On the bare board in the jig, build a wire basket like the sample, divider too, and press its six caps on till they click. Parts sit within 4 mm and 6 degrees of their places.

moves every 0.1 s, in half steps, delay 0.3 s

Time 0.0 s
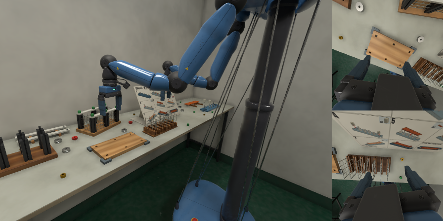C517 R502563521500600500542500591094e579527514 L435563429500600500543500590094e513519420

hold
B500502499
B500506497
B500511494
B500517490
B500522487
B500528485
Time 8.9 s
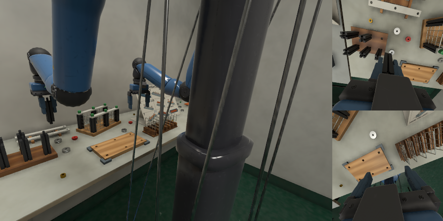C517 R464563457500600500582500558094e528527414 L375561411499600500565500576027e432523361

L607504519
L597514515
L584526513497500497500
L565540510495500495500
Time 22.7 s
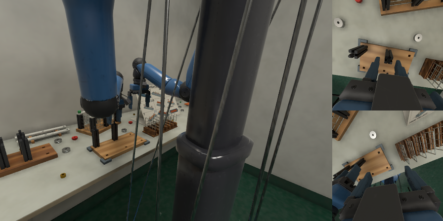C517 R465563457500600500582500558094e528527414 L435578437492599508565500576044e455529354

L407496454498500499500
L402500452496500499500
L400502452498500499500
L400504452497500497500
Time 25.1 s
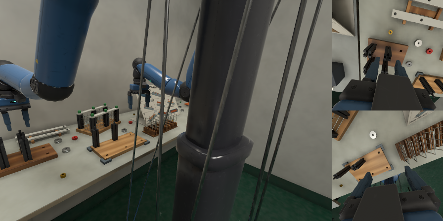C517 R465563457500600500582500558094e528527414 L350575396500600500564500577044e420520359

L500562500
L498558501
L498544501
L500526500501502502460
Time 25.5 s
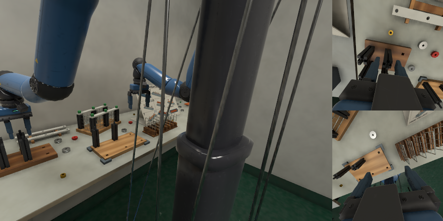C517 R465563457500600500582500558094e528527414 L350584396500600500564500577044e420519359

L502512499501502502460
L502506499500500500460
hold
hold
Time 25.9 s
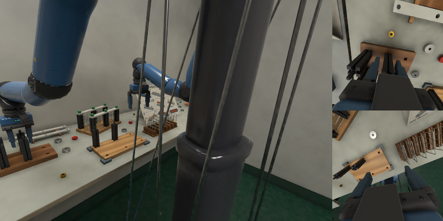C517 R464563457500600500582500558094e528527414 L349594396500600500565500576044e419518360

hold
hold
hold
L500498500500500500468
hold
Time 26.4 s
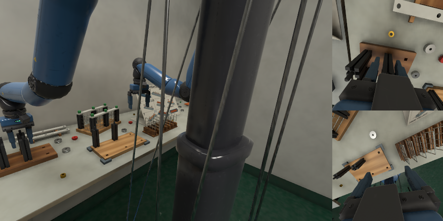C517 R465563457500600500582500558094e528527414 L349595396500600500565500576044e418518360

hold
hold
R516502504 L500480500
R534506512 L500456500
R558510522 L502426499
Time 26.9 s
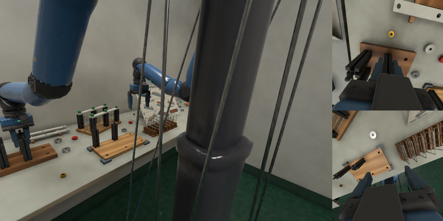C517 R465563457500600500582500558094e528527414 L349595396500600500565500576027e418518360

R576514529 L502402501
R587516533 L507396504
R592518533 L517404508
R589518532 L532424518
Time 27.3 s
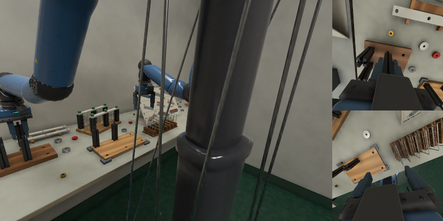C517 R474565461500600500582500558094e532528412 L349583396500600500565500576027e420519359

R587516533 L547444529
R581516530 L567466542
R571514527 L584484550
R558510524 L593496554
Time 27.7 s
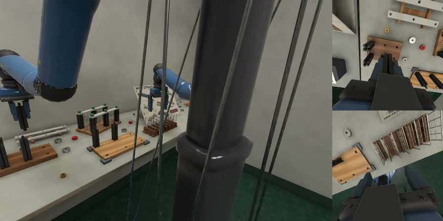C517 R493568468500600499582501558094e541530408 L354564399499600500565500576027e422520359

R546508517 L594498558
R532506510 L594500558
R518502506 L595500555
R507500504 L596500557
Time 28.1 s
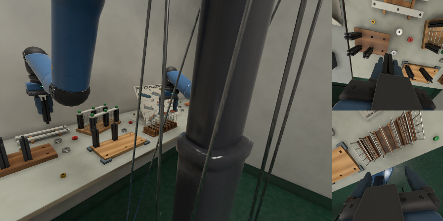C517 R508571474500600499582501558094e544530405 L373561410499600500565500576027e431523361

L594500558
R500500500 L594500558
L596500557
L596500557
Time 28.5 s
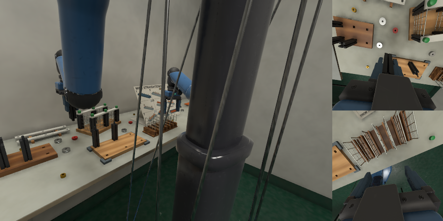C517 R512572475500600500582500558094e545530404 L394561423499600500565501576027e440525362

L596500557
L595498560
L594500558
L592500558
